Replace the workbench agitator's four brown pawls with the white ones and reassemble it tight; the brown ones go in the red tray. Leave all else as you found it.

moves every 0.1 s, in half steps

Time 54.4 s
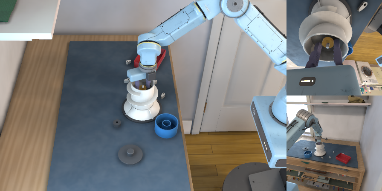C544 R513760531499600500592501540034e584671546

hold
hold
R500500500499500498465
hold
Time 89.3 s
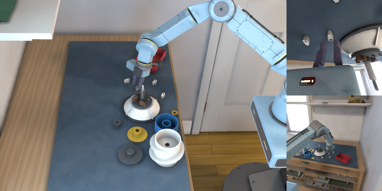C544 R506782557485597483576500435020e581687564

R506496507514440492500
R505502509518428491500
R506500509521420492500
R506500509522418496500
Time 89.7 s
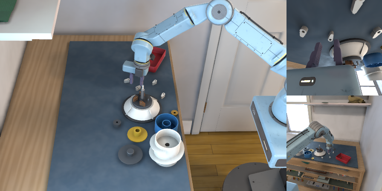C544 R507781559498600492598501480033e579690562

R505500511523418500500
R503500510521416503500
R501500510521418507500
R500500508519426509500
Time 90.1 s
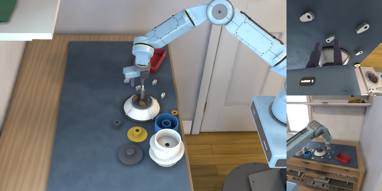C544 R508781561496600507591501541033e579688560

R500500506515438508500
R499500504510460506500
R501500504505480503500
R500500500501492502500
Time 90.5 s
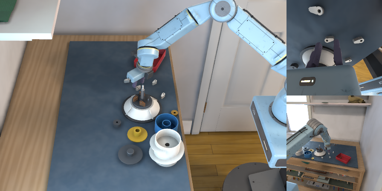C544 R508781562488598513573500568033e581685560

hold
R500500500
hold
hold
hold
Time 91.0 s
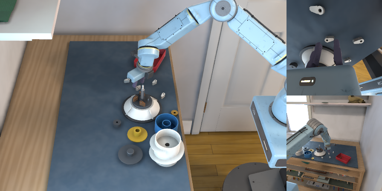C544 R508781562488598513573500569033e581685561

R500504500e499506504
R502510499500502500500e499508504
R502512499e497508503
R500512500
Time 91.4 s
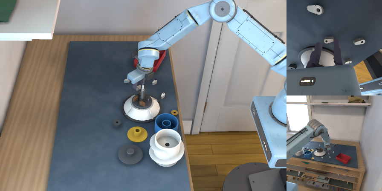C544 R508783562488598513573500568033e581686561

R500514500
R499518498
R497516497
R495512497
